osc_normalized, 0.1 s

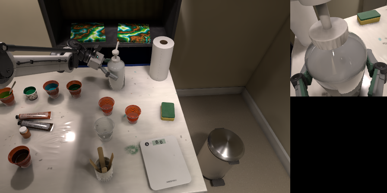R 798 -499 103, -22 -88 -43, -97 24 0, 97. Camera -32 -475 837, 65 -14 -74, -13 -99 7

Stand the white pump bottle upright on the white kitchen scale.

[0.000, 0.000, 0.000, 0.000, 0.000, 0.000, -0.09]
